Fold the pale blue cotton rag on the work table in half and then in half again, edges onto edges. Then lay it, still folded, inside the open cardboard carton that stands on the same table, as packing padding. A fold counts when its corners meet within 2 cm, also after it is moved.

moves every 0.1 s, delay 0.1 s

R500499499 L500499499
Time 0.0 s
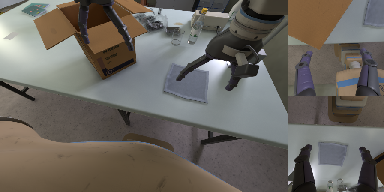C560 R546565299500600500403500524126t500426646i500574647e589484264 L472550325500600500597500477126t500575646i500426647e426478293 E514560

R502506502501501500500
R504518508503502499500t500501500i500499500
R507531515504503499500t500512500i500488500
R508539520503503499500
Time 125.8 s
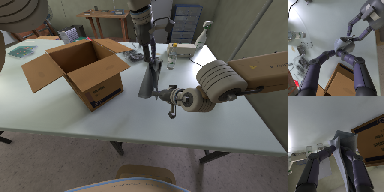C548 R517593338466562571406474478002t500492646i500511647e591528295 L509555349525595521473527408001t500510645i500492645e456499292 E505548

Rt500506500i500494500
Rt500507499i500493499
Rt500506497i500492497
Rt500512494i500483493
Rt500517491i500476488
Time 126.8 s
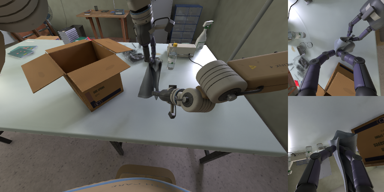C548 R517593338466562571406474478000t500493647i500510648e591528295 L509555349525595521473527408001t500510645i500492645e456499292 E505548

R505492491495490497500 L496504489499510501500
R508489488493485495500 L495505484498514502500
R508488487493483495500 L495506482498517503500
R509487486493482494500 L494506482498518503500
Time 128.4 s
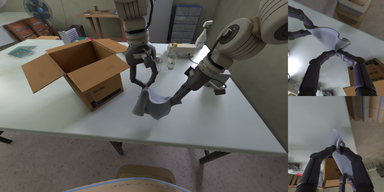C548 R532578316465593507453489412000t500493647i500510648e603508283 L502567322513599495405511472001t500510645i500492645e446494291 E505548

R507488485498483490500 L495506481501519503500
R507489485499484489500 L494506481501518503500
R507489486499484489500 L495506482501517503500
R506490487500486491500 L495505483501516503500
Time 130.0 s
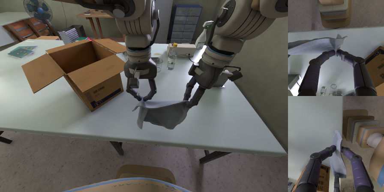C548 R537571307486599496484494401000t500493647i500510648e593497280 L499572311504600494401505510001t500510645i500492645e445491290 E505548

hold
hold
hold
hold
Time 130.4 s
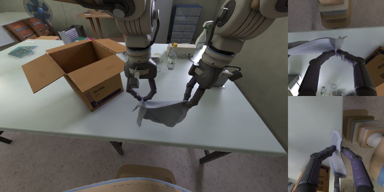C548 R537571307486599496484494401000t500493647i500510648e593497280 L499572311504600494401505510001t500510645i500492645e445491290 E505548

hold
hold
hold
hold
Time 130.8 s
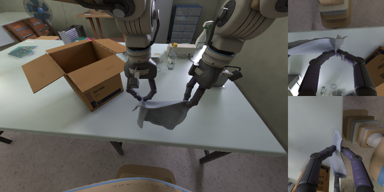C548 R537571307486599496484494401000t500493647i500510648e593497280 L499572311504600494401505510001t500510645i500492645e445491290 E505548

hold
hold
hold
hold
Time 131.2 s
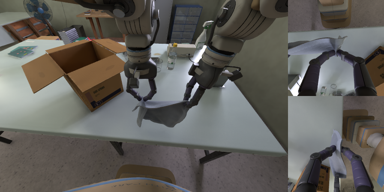C548 R537571307486599496484494401000t500493647i500510648e593497280 L499572311504600494401505510001t500510645i500492645e445491290 E505548

hold
hold
hold
hold
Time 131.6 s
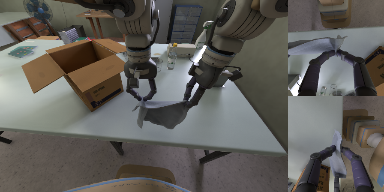C548 R537571307486599496484494401000t500493647i500510648e593497280 L499572311504600494401505510001t500510645i500492645e445491290 E505548

hold
hold
hold
hold
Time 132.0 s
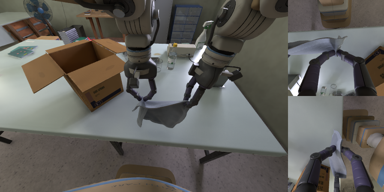C548 R537571307486599496484494401000t500493647i500510648e593497280 L499572311504600494401505510001t500510645i500492645e445491290 E505548

hold
hold
hold
hold
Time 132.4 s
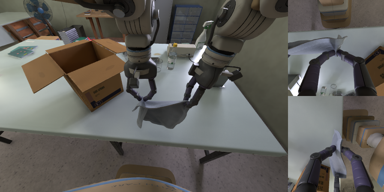C548 R537571307486599496484494401000t500493647i500510648e593497280 L499572311504600494401505510001t500510645i500492645e445491290 E505548

hold
hold
hold
hold
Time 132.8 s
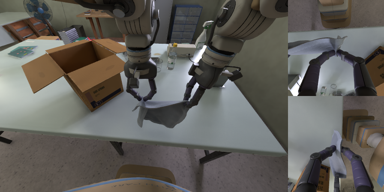C548 R537571307486599496484494401000t500493647i500510648e593497280 L499572311504600494401505510001t500510645i500492645e445491290 E505548

hold
hold
hold
hold
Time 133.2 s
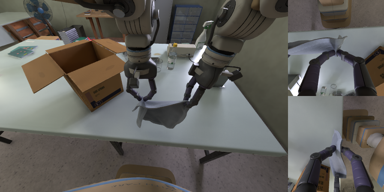C548 R537571307486599496484494401000t500493647i500510648e593497280 L499572311504600494401505510001t500510645i500492645e445491290 E505548

hold
hold
hold
hold
hold
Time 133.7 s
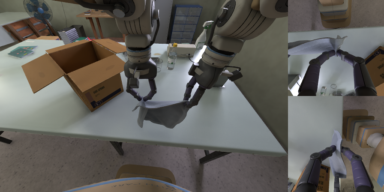C548 R537571307486599496484494401000t500493647i500510648e593497280 L499572311504600494401505510001t500510645i500492645e445491290 E505548

hold
hold
hold
hold
R499503495502500500500 L499505495
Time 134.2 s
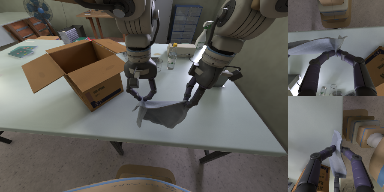C548 R537571307486599496484494401000t500493647i500510648e593497280 L499572311504600494401505510001t500510645i500492645e445491290 E505548

R499508492503499499500 L499512492
R499513491503499498500 L499518491501501500500
R499516494503499497500 L498522494
R499519502502499497500e493505506 L499523501501501499500
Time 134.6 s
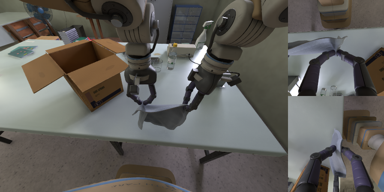C548 R537576305488599500485498401000t500493647i500510648e594499281 L499578309504600495401505511001t500510645i500492645e444495293 E505548

R500521509501499497500 L500523509502501499500
R500520515 L500521514502500499500
R501519517501500498500 L500520517502500499500
R501519519501500498500 L501519519502500499500e506512507
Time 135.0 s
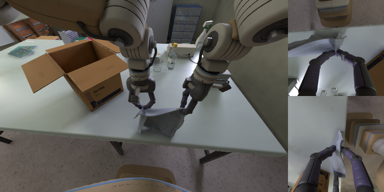C548 R538585310491600501486499401000t500493647i500510648e590502285 L499587313505600496401506511001t500510645i500492645e446500297 E505548

R501517520501500498500 L501518520503500498500e506512506
R501517521501500498500 L500517520
R501517521500500497500 L500516521502500498500
R501515522 L501515522502500498500
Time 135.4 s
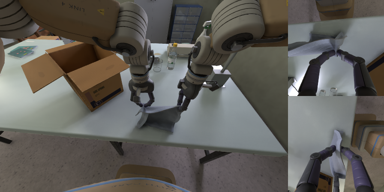C548 R538592319495600501486500401000t500493647i500510648e585507289 L500595322507600499401507511001t500510645i500492645e448505299 E505548

R501514522501500498500 L501514522503500498500
R502514522502500498500 L501513522503499498500
R502514523502500497500 L501513523502499498500
R501514523501500497500 L501513523502500498500
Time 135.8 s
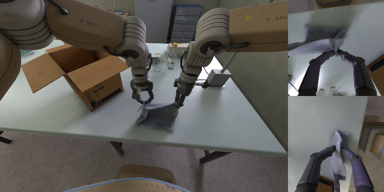C548 R539599328498600501486501401000t500493647i500510648e578511292 L501602331510600502401509511001t500510645i500492645e450511301 E505548

R500513523501500497500 L501513523502500498500
R501513523 L501512523503500497500
R501513522502500498500 L502512522
R501512519502500498500 L501510520502500498500
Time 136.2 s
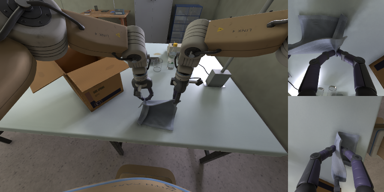C548 R540605338501600502486502401000t500493647i500510648e569517295 L501607342513599504401512511001t500510645i500492645e453518303 E505548

R501508515501500498500 L501508515502500498500e508519503
R501504508501500499500 L500504507e503514503
hold
hold
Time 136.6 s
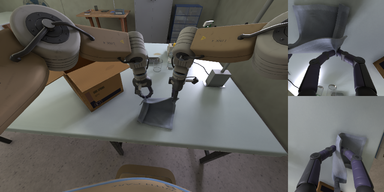C548 R540609344503600503486503401000t500493647i500510648e565521296 L502611347514599505402514511001t500510645i500492645e454523304 E505548

R500498498
hold
hold
hold
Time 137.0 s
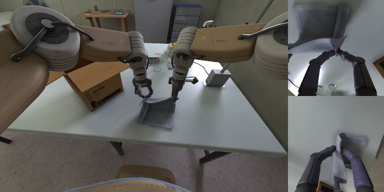C548 R540609344503600503486504401000t500493647i500510648e565521296 L502611347515599506402514511001t500510645i500492645e454523304 E505548

R501499498
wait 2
R500499498
L499499499
R499496495 L498496496500502501500
R497492490500500501500 L496492490499506502500
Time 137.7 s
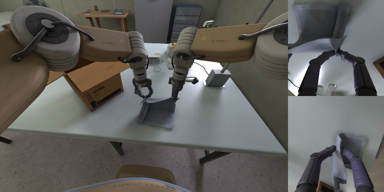C548 R540609344503600503487504401000t500493647i500510648e565520296 L502611347514599505402513512001t500510645i500492645e454522304 E505548

R494487485500501502500 L495487483498510503500
R493483481499501503500 L493483478498513504500
R492481478499501503500 L492481476498515505500
R492481477499500503500 L491481476497516505500
